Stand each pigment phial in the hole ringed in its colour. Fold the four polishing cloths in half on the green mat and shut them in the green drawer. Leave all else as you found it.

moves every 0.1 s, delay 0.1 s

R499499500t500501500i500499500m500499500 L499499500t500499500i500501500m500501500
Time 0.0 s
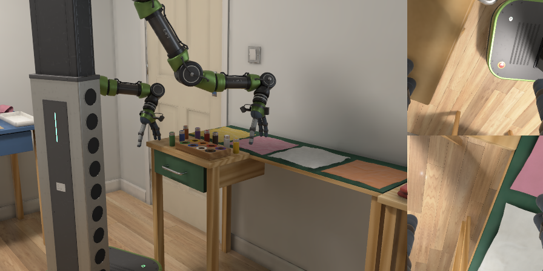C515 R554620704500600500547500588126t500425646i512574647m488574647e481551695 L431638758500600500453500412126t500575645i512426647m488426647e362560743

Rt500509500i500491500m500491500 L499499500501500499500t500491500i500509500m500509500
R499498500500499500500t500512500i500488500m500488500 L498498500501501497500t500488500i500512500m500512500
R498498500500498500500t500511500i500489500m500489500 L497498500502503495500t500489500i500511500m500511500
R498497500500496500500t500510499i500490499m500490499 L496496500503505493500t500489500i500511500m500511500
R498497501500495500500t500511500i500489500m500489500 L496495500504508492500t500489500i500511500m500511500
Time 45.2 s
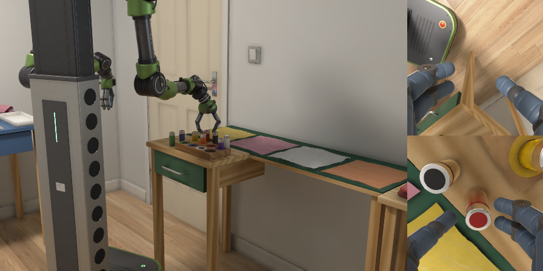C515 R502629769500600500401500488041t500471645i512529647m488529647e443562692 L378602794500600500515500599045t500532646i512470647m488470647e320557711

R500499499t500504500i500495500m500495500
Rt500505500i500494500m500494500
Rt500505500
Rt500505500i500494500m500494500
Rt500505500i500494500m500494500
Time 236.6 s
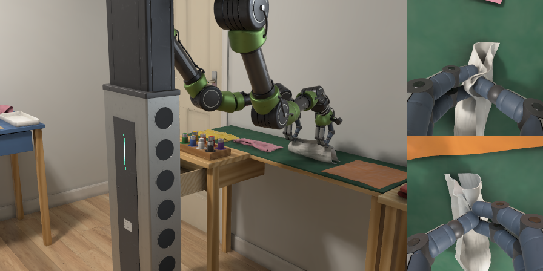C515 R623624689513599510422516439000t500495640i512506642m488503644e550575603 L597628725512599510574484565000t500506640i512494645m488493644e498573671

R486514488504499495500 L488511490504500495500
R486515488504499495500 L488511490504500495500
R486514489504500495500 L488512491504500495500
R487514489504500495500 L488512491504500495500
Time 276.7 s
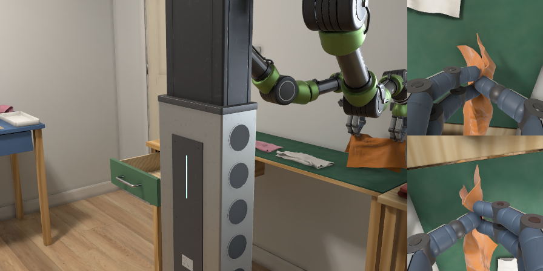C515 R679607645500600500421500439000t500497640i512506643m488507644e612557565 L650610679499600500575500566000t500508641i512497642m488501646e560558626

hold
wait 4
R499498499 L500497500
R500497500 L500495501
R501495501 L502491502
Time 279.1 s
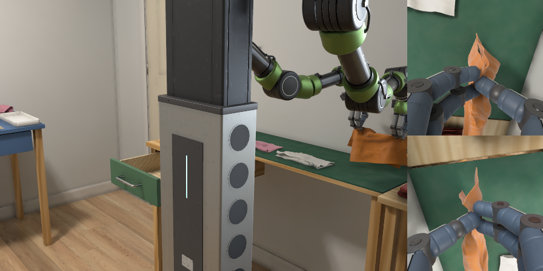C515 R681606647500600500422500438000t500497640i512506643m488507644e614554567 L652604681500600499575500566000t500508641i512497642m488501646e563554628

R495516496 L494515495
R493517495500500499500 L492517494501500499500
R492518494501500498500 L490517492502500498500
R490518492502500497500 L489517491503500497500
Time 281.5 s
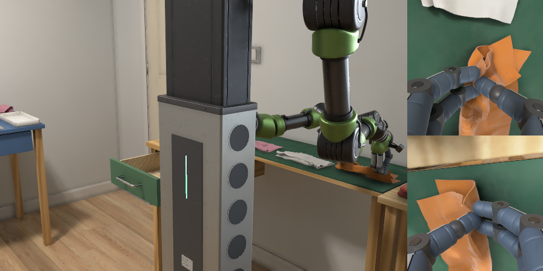C515 R659634629523596519425529441000t500497640i512506643m488507644e588582536 L631633663523595519572470563000t500508641i512497642m488500646e528582606

R485507488503500497500 L485509488503500497500
R486506488502500498500 L486506488502500498500
R487504489 L487505489
R489503491 L489503491
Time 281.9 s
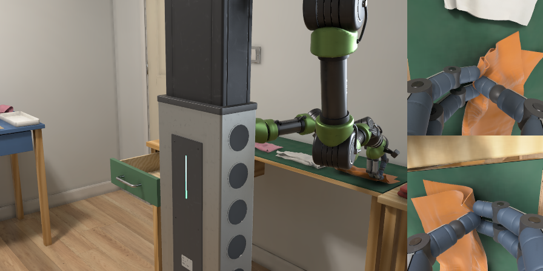C515 R655636626526594521426534442000t500497640i512506643m488507644e583584530 L627636660526594522571466562000t500508641i512497642m488500646e521585603

R491502493 L491502493
R493501495 L493501495
R495500496 L495500496
hold
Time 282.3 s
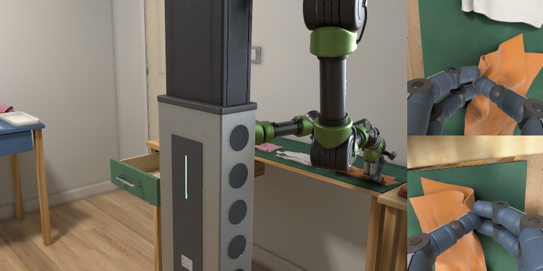C515 R652637623526594522426534442000t500497640i512506643m488507644e581585527 L624637658526594522571466562000t500508641i512497642m488500646e518586601

hold
R499499499
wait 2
R497499498t500514492i500487494m500486493 L497499498t500482490i500507496m500519488
R496499496t500501499i500499499m500497498 L495499496t500495498i500497501m500503496
R494499495t500485504i500512502m500511502 L494499495t500510503i500485504m500484500
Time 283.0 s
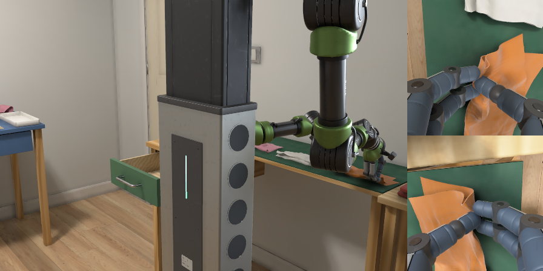C515 R652637623526594521426534442000t500497640i512506643m488507644e581586526 L624637657526594522571466562000t500508641i512496642m488500646e517586601

R494499494t500479506i500516503m500516503 L493499494t500516504i500481505m500483500
R493500494t500477506i500518503m500518503 L494499494t500519505i500482504m500477501
R493500494t500488503i500510502m500510502 L494499494t500511503i500490502m500485501
R493500495t500496501i500504501 L494500495t500504501m500492501
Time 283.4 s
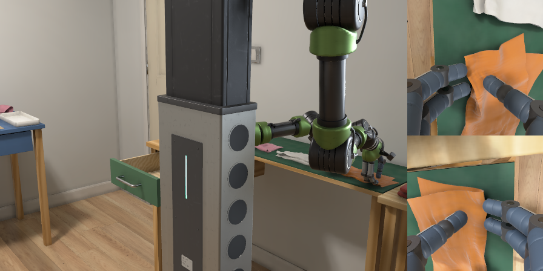C515 R650637621526594521426534442023t500479645i512519646m488520646e580586524 L622637656526594522571466562021t500521645i512480646m488485646e515586600

R493499495 L493500495i500499500
R493499495t500501500i500499500m500499500 L493500494
R493499494 L493499494
R493498494 L493498494i500501500
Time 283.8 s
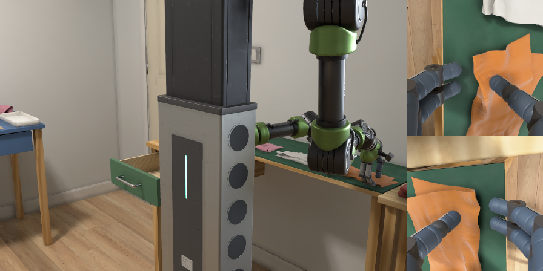C515 R648637620526594521426534442031t500475646i512524647m488524647e578586522 L620637654526594522571466562031t500525646i512476647m488477647e513587599

R494498494 L493497495
R494497494 L493497494
R494496495t500496500i500504500m500504500 L494496495t500504500i500496500m500496500
R495495496t500490500i500510500m500510500 L495495496t500510500i500490500m500490500
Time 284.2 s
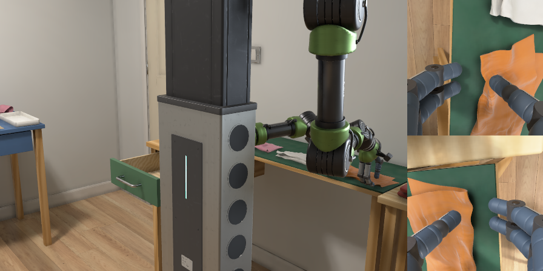C515 R646637618526594521426534442030t500476646i512523647m488523647e577587520 L618636652526594522571466562030t500525646i512477647m488477647e510587598

R496493497 L497493497t500509500
R497488498499500501500 L498488498499500501500
R499483499499500502500 L499483499498500502500
R500478500497500504500 L500478500497500504500
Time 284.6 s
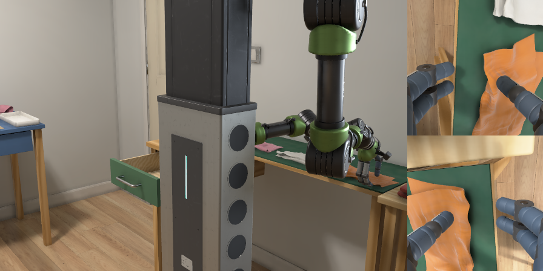C515 R645635617526594521426534442048t500467646i512532647m488532647e576587519 L617635651526594522571466562048t500533646i512468647m488468647e509587597

R502475502496500505500 L502475502496500505500
R505474504494500506500 L504474504495500507500
R508474506494500507500 L507474507494500507500
R511476508494500508500 L509476509494500508500
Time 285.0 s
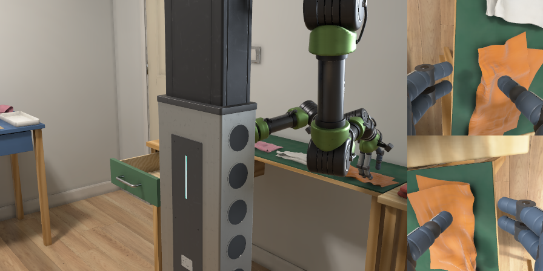C515 R646628618521596518425528440050t500466646i512533647m488533647e578586522 L617628652522596518572472563050t500534646i512467647m488467647e513587599

R513478510494500508500 L512478512493500508500
R515481512494500508500 L514481514494500508500
R516483514494501507500 L515483515494500508500
R518485515494501507500 L516485516494500507500
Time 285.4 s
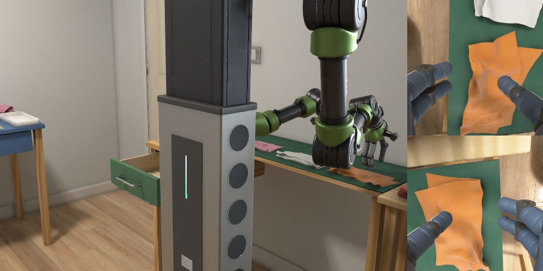C515 R649621621513598511423517439050t500466646i512533647m488533647e584584531 L621621655513599511574483565050t500534646i512467647m488467647e522584603

R518486515494500507500 L516487516494500507500
R518487514494500507500 L516488516494500507500
R516488513495500506500 L515489515494500507500
R513491510496500505500 L512491512
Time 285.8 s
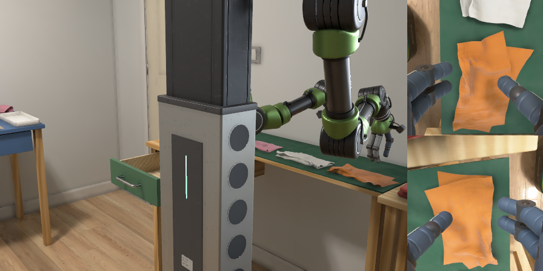C515 R655617625505600504421507438050t500466646i512533647m488533647e592580541 L626617660505600504575493566050t500534646i512467647m488467647e533580609

R509493507497500504500 L508493508497500503500
hold
L501497501
hold
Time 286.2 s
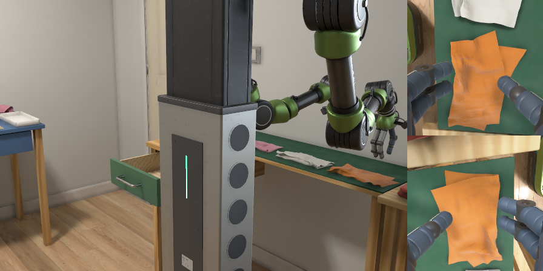C515 R659615628500600500421500438050t500466646i512533647m488533647e596576547 L629615664501600500575499566050t500534646i512467647m488467647e540576613

hold
hold
hold
hold
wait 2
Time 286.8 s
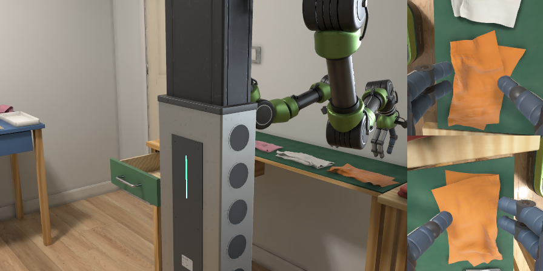C515 R659615628500600500421500438050t500466646i512533647m488533647e597576547 L629615664501600500575500566050t500534646i512467647m488467647e540576614

R500500499
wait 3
R499500500t500496500i500504500m500504500 L498500500500500501500t500504500i500496500m500496500
R499502501t500488500i500512500m500512500 L497502500t500512500i500488500m500488500
R500505502499500501500t500480500i500520500m500520500 L494505500499500501500t500520500i500480500m500480500
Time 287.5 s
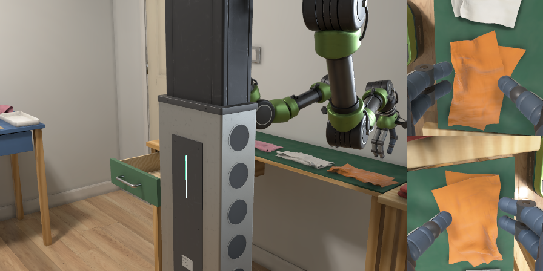C515 R659615628500600500421500438053t500464646i512534647m488534647e597576547 L629615664500600500575500566053t500536646i512466647m488466647e540576614

R500509503t500479500i500522500m500522500 L491508499499500501500t500522500i500478500m500478500
R501512504499500501500 L488510499499500502500
R501514505499500501500t500492499 L486512499499500502500
R501515505498500502500 L485513499498500502500
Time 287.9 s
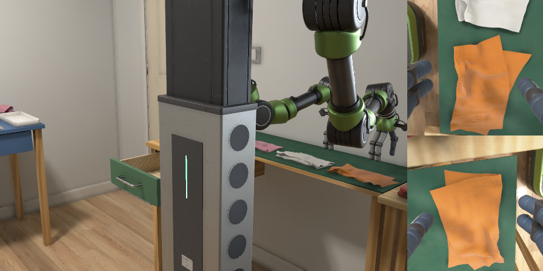C515 R659618629499600499421499438096t500443646i512556647m488556647e597575548 L627617664499600499575502566097t500558646i512444647m488444647e539577613

R501515505 L485515499498500502500
R501516504498500502500 L485515499498500502500
R501516504499500502500 L486515499498501502500
R501516504499500502500 L486516499498501502500
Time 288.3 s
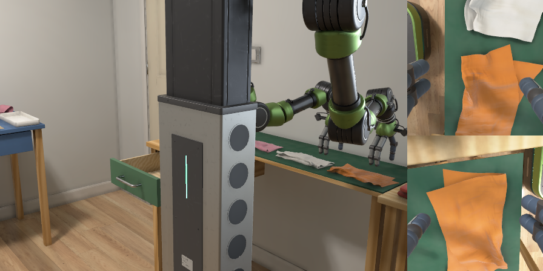C515 R660623631497600497421495438100t500441645i512558647m488558647e599573550 L622622664496600497575505566100t500559646i512442647m488442647e536578613

R501517503499500502500 L488516499498500502500
R500517502498500502500 L489517499499500502500
R500517502498500502500 L491518499499500502500
R500516501 L493519499499500502500
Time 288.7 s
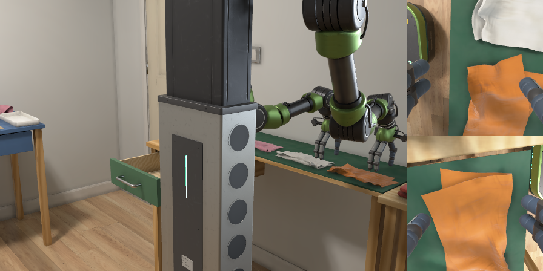C515 R660629632494600495421492439100t500441645i512558647m488558647e600572552 L618627664494600495575508565100t500559646i512442647m488442647e533579612

R500517500499500501500 L495520499499500502500
R500516500 L497518500
R500514500 L498517499
R500510500 L498512499
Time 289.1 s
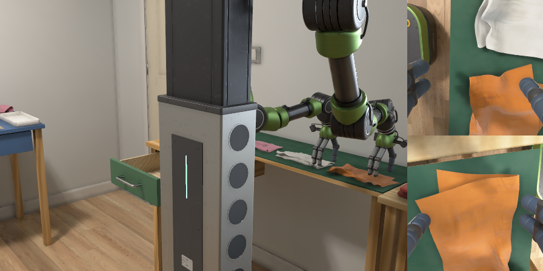C515 R660634633493600494422491439100t500441645i512558647m488558647e601570554 L617634664492599494575510565100t500559646i512442647m488442647e533580612

R499507499 L499509499
hold
R499501499
hold
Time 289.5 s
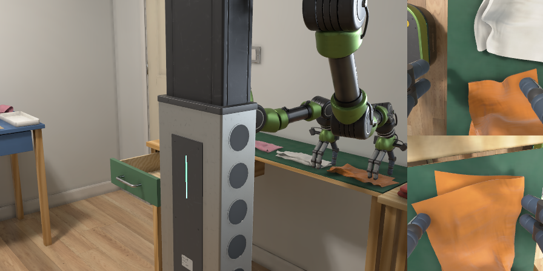C515 R660637633493600494422491439100t500441645i512558647m488558647e601570554 L617637663492599494575510565100t500559646i512442647m488442647e533580612

hold
R500501499 L499501499
R499504499 L499504499
R499506499 L499506499
R499505499 L499505499
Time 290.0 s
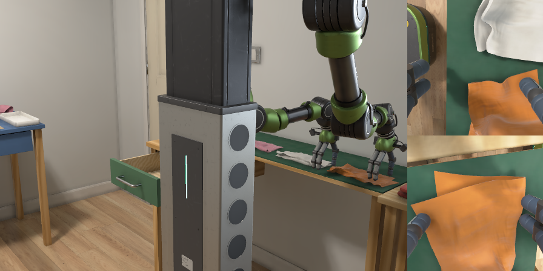C515 R660638633493600494422491439100t500441645i512558647m488558647e602570554 L617638663492599494575510565100t500559646i512442647m488442647e533580612

R499504499 L499503499
L499502499
R499502499
R499502499 L499502500
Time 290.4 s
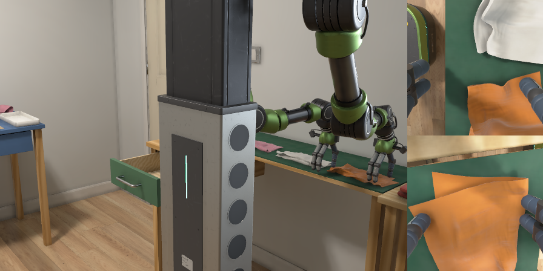C515 R660639633493600494422491439100t500441645i512558647m488558647e602570554 L617639663492599494575510565100t500559646i512442647m488442647e533580612

R499502499
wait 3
R499501499 L499500499
L499501499t500500499
R499502499
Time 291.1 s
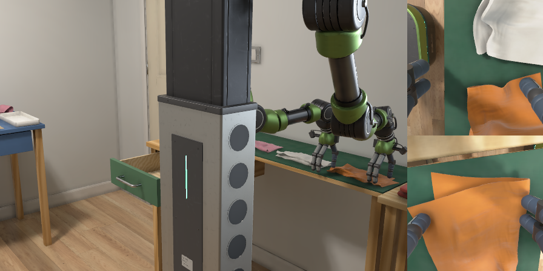C515 R660640633493600494422491439100t500441645i512558647m488558647e602570554 L617639663492600494575510565100t500559646i512442647m488442647e532580612

R499503499
Rt500500501
R499502499 L500501499
hold
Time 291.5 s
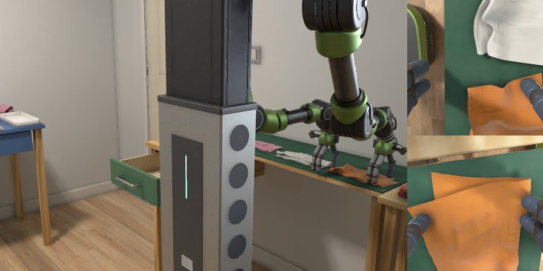C515 R660640633494600494421492439099t500441645i512558647m488558647e601570554 L616640663492600494575510565100t500560645i512442647m488442647e532580612

hold
Lt500499501
R499502499t500499500
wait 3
L500501500
hold
R500501498t500499500 L502501501
R500502497t500499499 L504501503
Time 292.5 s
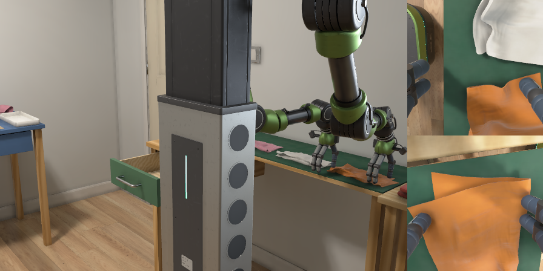C515 R660640633494600495421492439099t500441646i512558647m488558647e601570554 L617640664493600495575509565099t500559646i512442647m488442647e533580612

R501502496 L506502504
R502502495t500499499 L507502505t500502500
R502501494 L508502506t500505500
R502501494 L509502507t500507499
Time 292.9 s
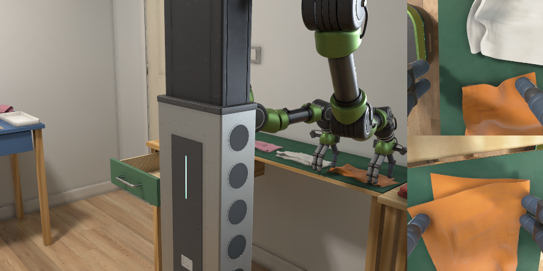C515 R660640632494600494422492438100t500440645i512558647m488558647e601570554 L618640665493600495575509565094t500554646i512442647m488442647e534579613

R502502494 L510501507t500509499
R502502494 L510502507t500510498
R502502494t500501501 L510501507t500511498
R502502493 L510501507t500510498
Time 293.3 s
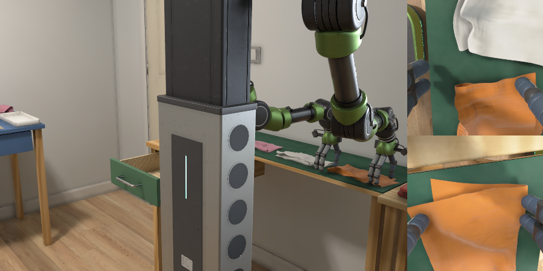C515 R661640631494600495422492438101t500439645i512558647m488558647e601571553 L621640667493600495575509565096t500556646i512442647m488442647e537577615

R502502493t500502501 L510501507
R502503492 L510501507
R501502492 L510501506
R501502492t500503501 L510501505
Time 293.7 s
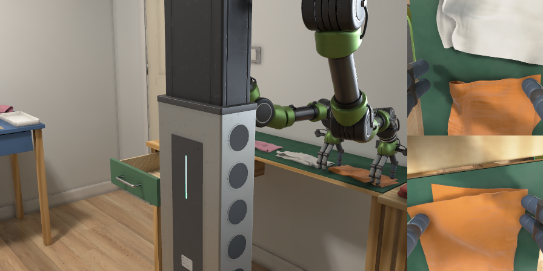C515 R661640630494600495422492438101t500439645i512558647m488558647e601572552 L624640669492600494575509565103t500562645i512442647m488442647e540575617

R500502492 L511501505t500503500
R500502493t500504501 L511502504t500502500
R500502493 L511501502t500502500
R500503493 L511502501
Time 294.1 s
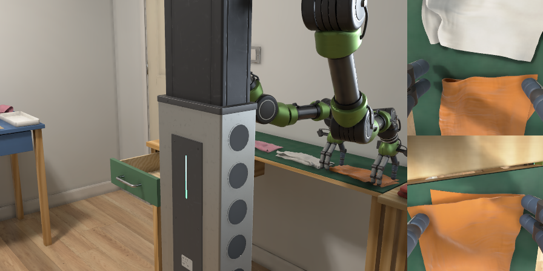C515 R662640628494600495422492438101t500439645i512558647m488558647e601572550 L627640671493600495575509565102t500561645i512442647m488442647e544573619

R500503493t500504501 L510501499t500502499
L509501498
R500503494t500505501 L507501497
L505501497
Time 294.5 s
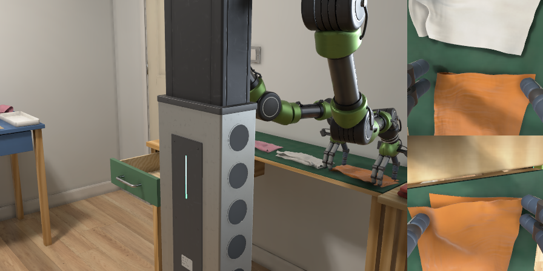C515 R662640627494600495422492438101t500440645i512558647m488558647e601573550 L630640671493600495575509566101t500560645i512442647m488442647e547571620

Lt500502500
Rt500505501
hold
hold
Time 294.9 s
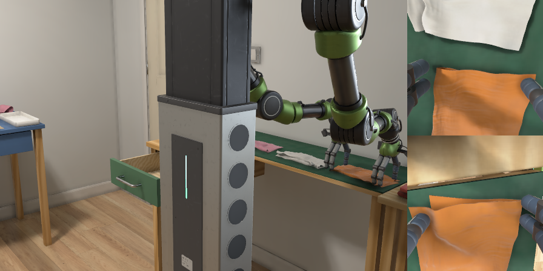C515 R662640626494600495422492438100t500440645i512558647m488558647e600573549 L631640671493600495575509566101t500560645i512442647m488442647e548570620

R499502497t500505501 L501500498
R499501496t500506501 L501499498t500501501
R499498496 L501496498
R499495497t500507501i500497500m500497500 L500493498t500495501i500503500m500503500
R499491498t500512500i500489500m500489500 L500489499t500489500i500511500m500511500
R499488499t500511500i500489500 L499486499i500511500m500511500
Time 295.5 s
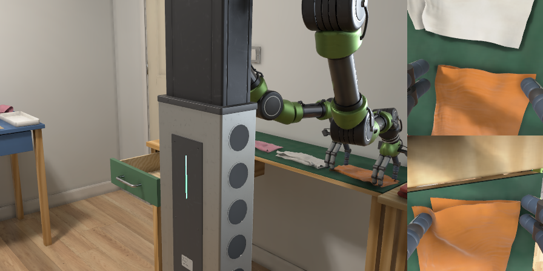C515 R662640626494600494422492438097t500443646i512558647m488557647e600574549 L632639671492600494575509565101t500560646i512443647m488442647e548570620

R499485499501500500500t500510500i500489500m500489500 L498485499500500499500t500490500i500511500m500511500
R498485499501500499500t500511500i500489500m500489500 L498485498501500498500t500489500i500511500m500511500
R497486498t500511500i500489500m500489500 L497486496t500489500i500512500m500511500
R495487498501500499500t500511500i500488500m500488500 L498486495501500498500t500489500i500512500m500512500
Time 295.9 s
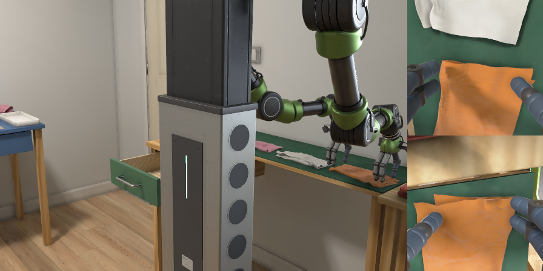C515 R662636626493600495422491439071t500456646i512545647m488545647e600574548 L632635670493600494575509565075t500547646i512455647m488455647e547571620

R493488497501500499500t500512500i500488500m500488500 L497488493t500489500i500512500m500512500
R491490496501500499500t500512500i500488500m500488500 L496489491501500498500t500488500i500512500m500512500
R489491496t500506500i500489500m500489500 L495492489t500488500i500507500m500511500
R487494495501500499500t500505499i500494499m500494499 L494495487501500498500t500494500i500506500m500506500
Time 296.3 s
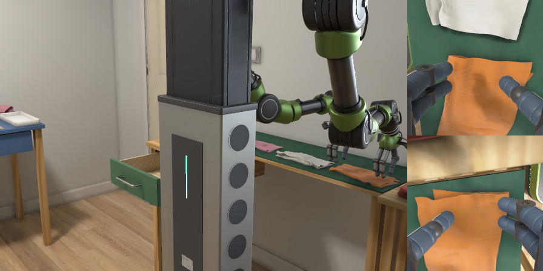C515 R660632625495600496421493438044t500470646i512531647m488531647e598575546 L631631669495600495575507565048t500534646i512469647m488469647e545573618

R486497495501500499500t500504499i500498499 L495497486t500498499i500502499m500501499
R486499495501500498500t500510497i500495498m500495498 L495499486501500498500t500493498i500508499m500506499
R487500495t500501500i500499500m500499500 L495501486t500498500i500501500m500501500
R487501495501501499500 L495502487502500499500t500492498i500505499m500506499
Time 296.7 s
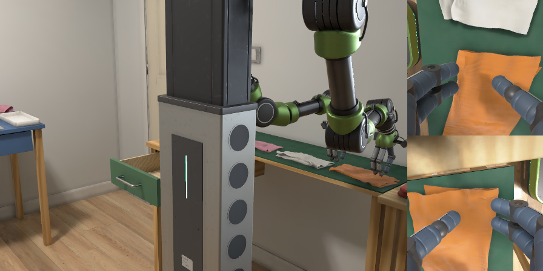C515 R656631624496600497421495438031t500476645i512525646m488524646e595578544 L630630665497600496575505565035t500527645i512475646m488475646e541575615

R488501495501501499500 L495502488502500499500t500501500i500499500m500499500
R489501496 L495501489t500501500
R491501497501500499500 L496500491t500503501
R494500498 L497501493500500499500
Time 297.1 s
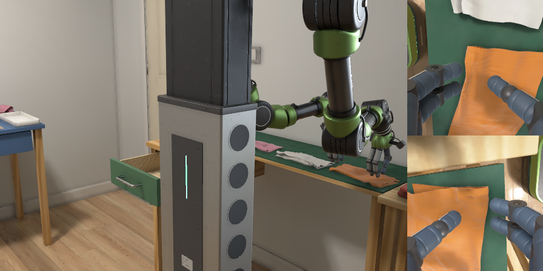C515 R653631622497600498421496439031t500476645i512524646m488524646e592579541 L628631661498600498576503565029t500523645i512477646m488477646e538577612

hold
hold
hold
hold
